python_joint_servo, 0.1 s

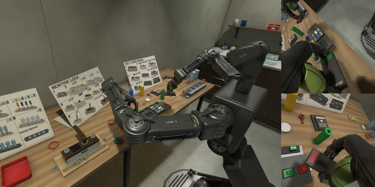R joints 114 25 -114 113 75 -91 127, 465 -124 141, 0 0 -100, 75 -66 0, 36, tips 16 23 124, 23 74 125, 6 74 125, -10 43 56, -22 41 51. L joints 89 60 -80 81 124 -90 -76, 462 299 163, -1 0 -100, 18 98 0, 84, tips 15 2 125, 24 -97 126, 6 -97 125, -10 -43 56, -22 -42 51. Torso joints 362. Base. Camera -62 779 703, 59 -64 -50, -71 -70 7
right.servo_j([1.991, 0.441, -1.991, 1.981, 1.312, -1.597, 2.224])
right.gripper.move(0.036)
right.move_thumb(0.016, 0.023, 0.124)
right.move_index(0.023, 0.074, 0.125)
right.move_middle(0.006, 0.074, 0.125)
right.move_ring(-0.010, 0.043, 0.056)
right.move_little(-0.022, 0.041, 0.051)
left.servo_j([1.546, 1.045, -1.404, 1.418, 2.167, -1.575, -1.329])
left.gripper.move(0.084)
left.move_thumb(0.015, 0.002, 0.125)
left.move_index(0.024, -0.097, 0.126)
left.move_middle(0.006, -0.097, 0.125)
left.move_ring(-0.010, -0.043, 0.056)
left.move_little(-0.022, -0.042, 0.051)
torso.move(0.362)
base.move(0.000, 0.000, 0.000)

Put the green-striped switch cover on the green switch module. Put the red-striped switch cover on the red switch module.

right.servo_j([1.942, 0.352, -1.974, 1.859, 1.409, -1.703, 2.413])
right.gripper.move(0.021)
right.move_thumb(0.017, 0.042, 0.120)
right.move_index(0.022, 0.065, 0.124)
right.move_middle(0.006, 0.064, 0.122)
right.move_little(-0.021, 0.041, 0.052)
left.gripper.move(0.069)
left.move_thumb(0.016, -0.020, 0.126)
left.move_index(0.023, -0.085, 0.127)
left.move_middle(0.005, -0.085, 0.125)
left.move_ring(-0.011, -0.043, 0.056)
